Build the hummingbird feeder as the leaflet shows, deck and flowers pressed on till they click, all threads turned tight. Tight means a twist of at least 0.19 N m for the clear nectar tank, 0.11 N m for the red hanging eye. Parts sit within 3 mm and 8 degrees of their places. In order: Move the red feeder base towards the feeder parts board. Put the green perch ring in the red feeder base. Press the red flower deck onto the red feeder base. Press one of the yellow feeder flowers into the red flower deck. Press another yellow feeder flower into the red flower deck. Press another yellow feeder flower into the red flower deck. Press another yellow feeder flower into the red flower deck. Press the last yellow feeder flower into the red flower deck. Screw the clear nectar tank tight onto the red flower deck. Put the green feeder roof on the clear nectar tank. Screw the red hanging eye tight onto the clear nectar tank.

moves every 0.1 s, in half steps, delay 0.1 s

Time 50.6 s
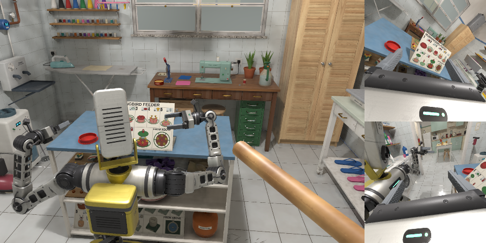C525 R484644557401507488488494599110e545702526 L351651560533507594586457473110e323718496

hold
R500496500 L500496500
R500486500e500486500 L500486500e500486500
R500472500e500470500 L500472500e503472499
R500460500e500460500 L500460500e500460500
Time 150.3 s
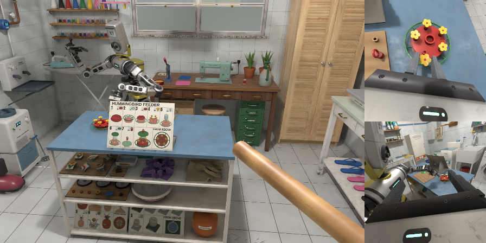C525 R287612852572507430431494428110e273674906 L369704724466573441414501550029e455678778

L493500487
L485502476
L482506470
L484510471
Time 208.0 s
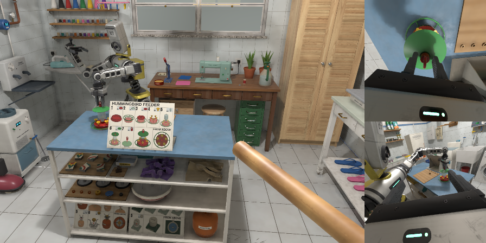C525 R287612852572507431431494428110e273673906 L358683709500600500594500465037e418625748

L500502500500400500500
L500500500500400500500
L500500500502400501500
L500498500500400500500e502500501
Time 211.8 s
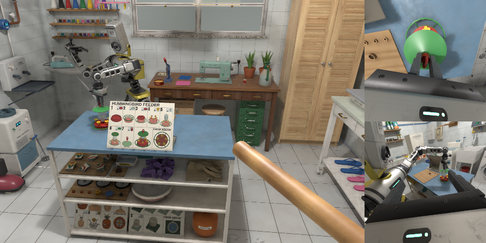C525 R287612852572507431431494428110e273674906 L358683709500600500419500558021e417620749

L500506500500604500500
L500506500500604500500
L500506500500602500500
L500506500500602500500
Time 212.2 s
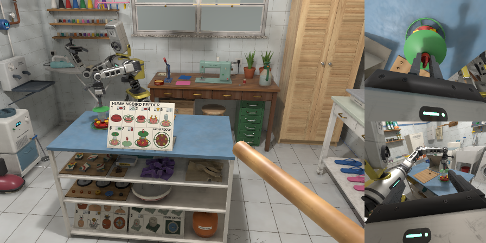C525 R287612852572507430431494428110e273674906 L358683709500600500483500599021e418621749

L500506500500604500500e504512497
L500506500500604500500
L501506498500602500500
L500506500500602500500
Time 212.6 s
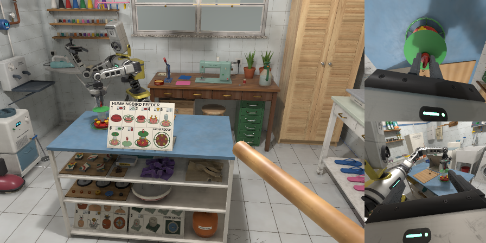C525 R287612852572507431431494428110e273674906 L358683709500600500557500582021e418623748

L500506500500602500500
L500506500500602500500e505512498
L500506500500604500500
L500506500500604500500
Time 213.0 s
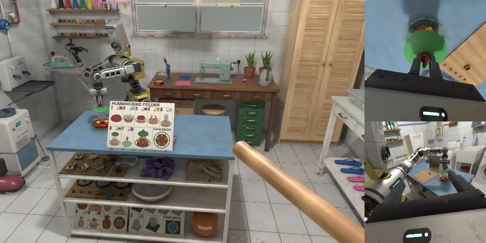C525 R287612852572507430431494428110e273674906 L358683709500600500598500519021e418624748

L502506501500602500500
L502506501502600501500
L500506500502584501500
L500506500500562500500e504512497
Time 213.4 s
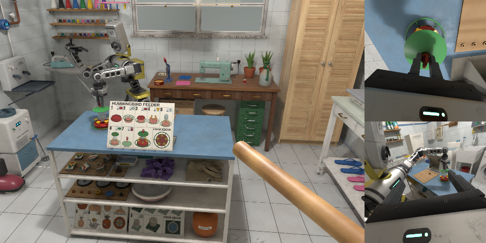C525 R287612852572507430431494428110e273674906 L358683709500600500585500447021e418625748

L500502500500534500500
L502500501502512501517
hold
L500500500500500500500
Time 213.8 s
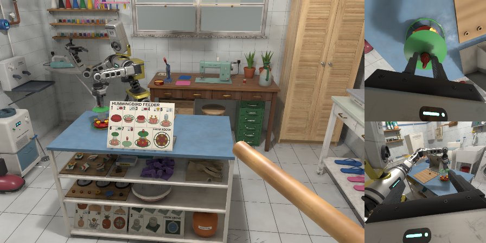C525 R287612852572507430431494428110e274673906 L358683709500600501572501430038e419626748

hold
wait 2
L500500500500456500500
L500500500500412500500
L500498500500398500500
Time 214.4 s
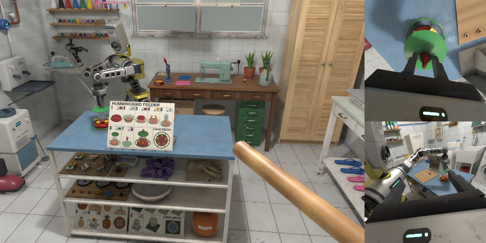C525 R287612852572507431431494428110e273673906 L358683709500600501580501441038e419626748

L500500500500396500500
L500500500500396500500
L500500500500396500500e500500500
L500500500500396500500
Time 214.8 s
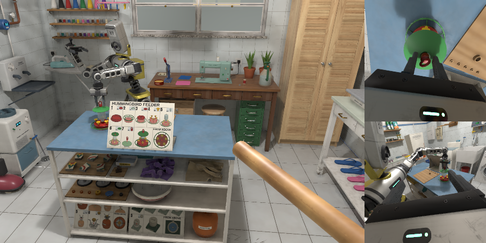C525 R287612852572507431431494428110e273673906 L358683709500600500599500515038e418624748

L500500500500398500500
L500500500500398500500
L500500500500396500500
L500500500500396500500e500500500
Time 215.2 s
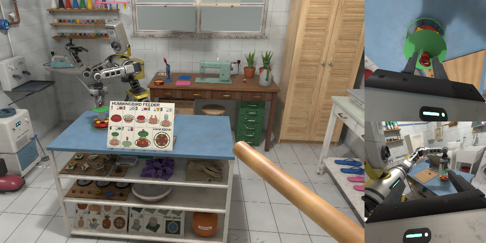C525 R287612852572507431431494428110e273673906 L358683709500600500559500581038e418623748

L500500500500396500500
L500502500500396500500
L500500500500398500500
L500500500500398500500
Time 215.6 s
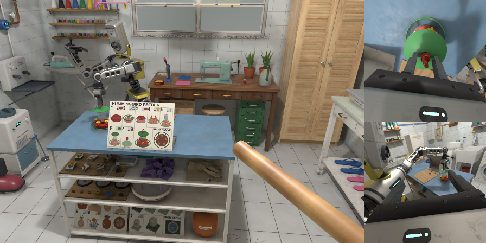C525 R287612852572507431431494428110e273673906 L358683709500600500484500599038e418622749

L500500500500396500500
L500498500500396500500e500500500
L500500500500396500500
L501502498500396500500
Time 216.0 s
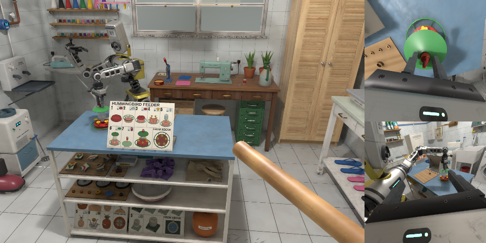C525 R287612852572507430431494428110e273673906 L358682709500600500419500558038e417620749

L500498500500398500500
L500500500500398500500
L500500500500396500500
L500500500500396500500
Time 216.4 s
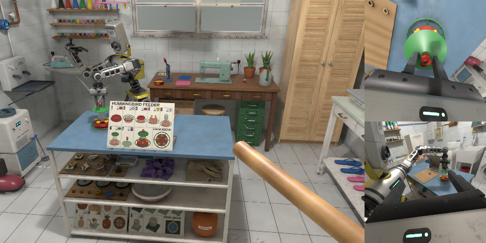C525 R287612852572507431431494428110e273673906 L358683709500600500401500484038e416618750

L500500500500396500500e496492503
L500500500500396500500
L500500500500396500500
L500500500500398500500e495488504
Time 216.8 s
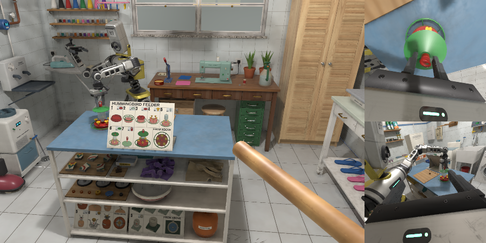C525 R287612852572507431431494428110e273674906 L358683709500600500443500418038e415616751

L500500500500402500491
L500500500502418501500
L500500500502438501496
L500500500500460500500
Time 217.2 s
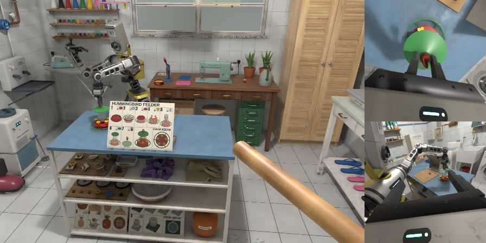C525 R287612852572507430431494428110e273673906 L358683709500600500511500401029e414613751

L500500500500480500500
L499500502500492500500
L500500500
hold
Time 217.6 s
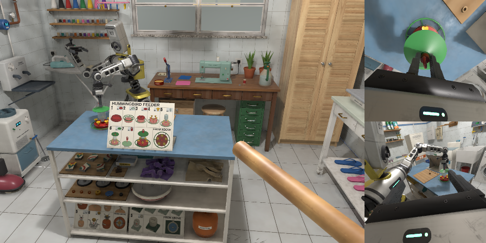C525 R287612852572507431431494428110e273674906 L358683709500600500531500405025e413612752

L500500500500500500496
hold
hold
L500500500500500500490
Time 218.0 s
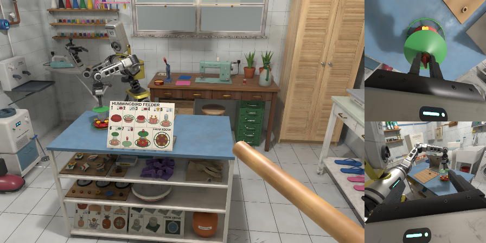C525 R287612852572507431431494428110e273674906 L358683709500600500531500405021e413612752

L500500500500500500490
L500500500500500500490
L500506500
L500512500
hold
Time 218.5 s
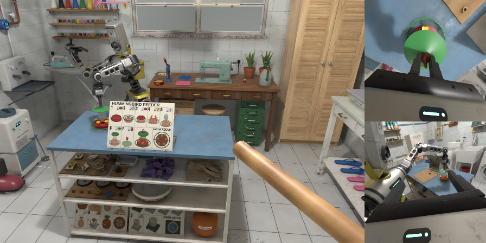C525 R287612852572507431431494428110e273673906 L358683709500600500531500405020e413612752

hold
hold
hold
L503512499501544498500e506516494
L503514499501586498500e509522491
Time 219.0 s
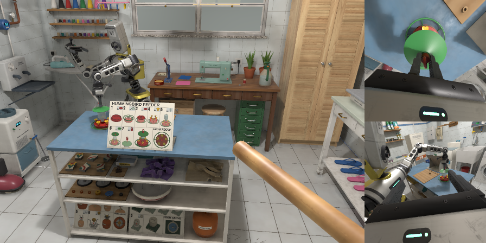C525 R287612852572507430431494428110e273674906 L358683709500600500527500404020e413612752

L501512498500600500500e508520493
L500512500500602500500e507516495
L500512500500602500500e507516495
L503512499500602500500e507516495
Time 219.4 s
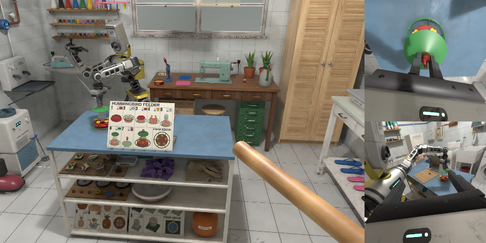C525 R287612852572507430431494428110e273674906 L358683709500600500454500411020e415615751

L503512499500602500500e507516495
L500512500498602499500e506516494
L500512500500602500500
L502512501500602500500
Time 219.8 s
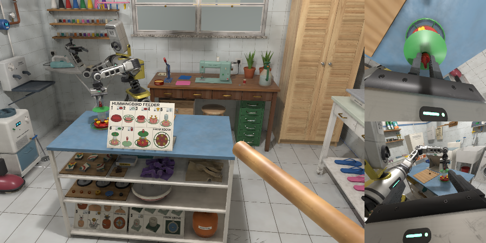C525 R287612852572507430431494428110e273673906 L358683709500600500405500468020e416618750

L502512501500602500500
L503512499500602500500
L502512501500602500500
L502512501501602498500e505516496
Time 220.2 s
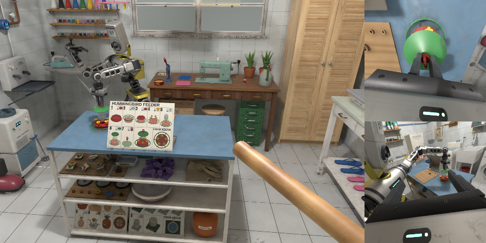C525 R287612852572507430431494428110e274674906 L358683709500600499410500543020e417620749

L502512501501602498500
L503512499501602498500
L503512499501602498500
L503512499500602500500
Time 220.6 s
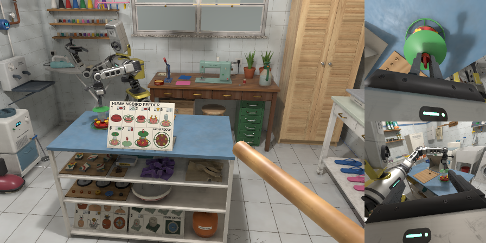C525 R287612852572507430431494428110e274673906 L358683709499600500465500594020e418621749

L503512499500602500500
L503512499498602499500e504512497
L503512499498602499500e505518496
L503512499501602498500
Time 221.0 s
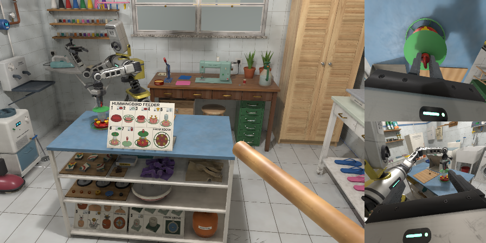C525 R287612852572507430431494428110e273674906 L358683709499600499540501592020e418623749

L503512499501602498500
L503512499498600499500
L503512499498592499500
L501512498501578498500
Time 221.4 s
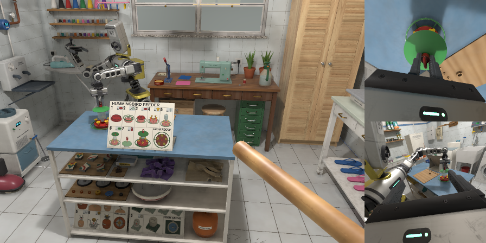C525 R287612852572507430431494428110e273673906 L358683709499600500592501540020e419624748

L501512498501564498500
L503512499500552500500
L503512499501540498500
L503512499501532498500
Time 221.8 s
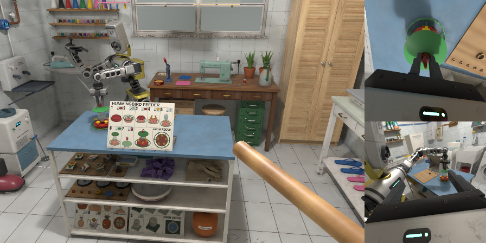C525 R287612852572507430431494428110e273673906 L358683709499600500600501497020e418624748

L502512501501524498500e502514496
L504512500501518498500e504514497
L504512500e503506499
L503512499501504498500
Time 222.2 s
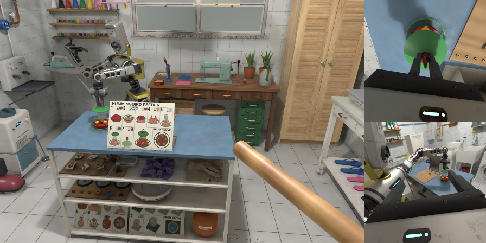C525 R287612852572507430431494428110e273674906 L358683709499600500598501481020e419626748

hold
hold
L503506499
L503500499
hold
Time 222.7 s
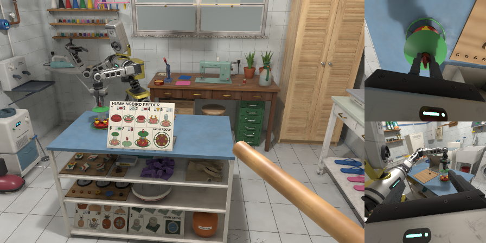C525 R287612852572507430431494428110e273673906 L358683709499600500598501481020e418626748

L502500501
hold
hold
L500500500500500500517
hold
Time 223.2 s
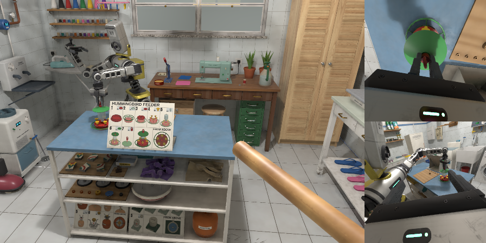C525 R287612852572507431431494428110e273673906 L358683709499600500598501480020e419626748

hold
hold
L500496500
L500478500
L500458500498500499504
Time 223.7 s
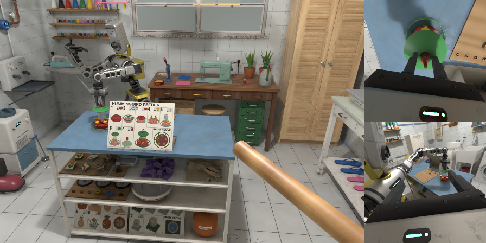C525 R287612852572507431431494428110e273673906 L358683709499600500598501480037e419626748

L502450501494496503500
L503450504486490509511
L510448512480486512500
L515448524476484515507
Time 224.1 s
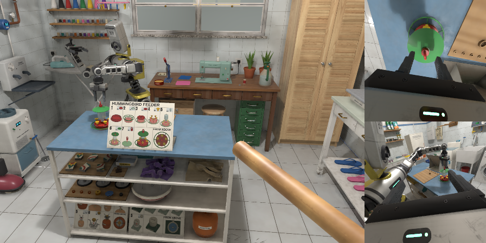C525 R287612852572507431431494428110e273673906 L358673709496600495599503484053e422624749

L520462538476484515500
L526478548476484515500
L529494552478484516500
L526508553478484516500
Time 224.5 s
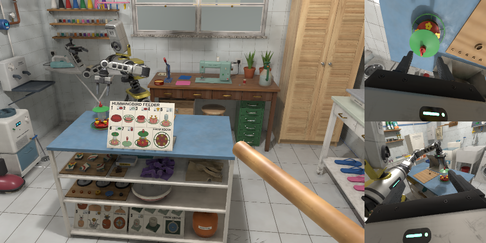C525 R287612852572507431431494428110e273673906 L362664717487596475599512495060e435633752

L522520552476484515500
L517524550477484513500
L508520536484488509500
L501516523490492506500
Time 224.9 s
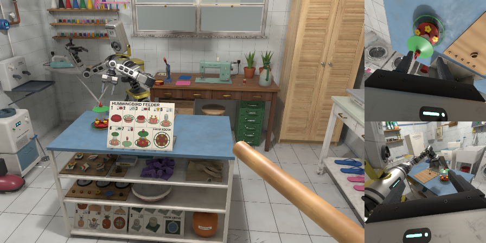C525 R287612852572507431431494428110e273673906 L367667728481588456597523504060e442652756

L498512512496496503500
L498506504499498502500
hold
hold
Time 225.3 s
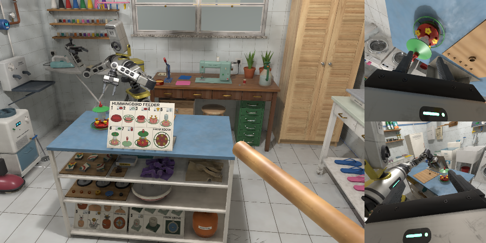C525 R287612852572507431431494428110e273673906 L367669732480585451596527506060e442656757

hold
hold
hold
hold
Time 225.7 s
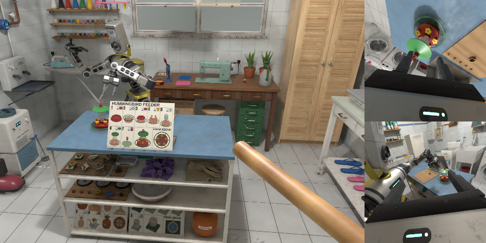C525 R287612852572507430431494428110e273673906 L367669732480585451596527506060e442656757

hold
hold
hold
hold
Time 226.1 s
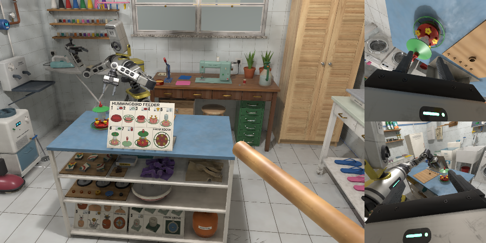C525 R287612852572507430431494428110e273673906 L367669732480585451596527506060e442656757

done
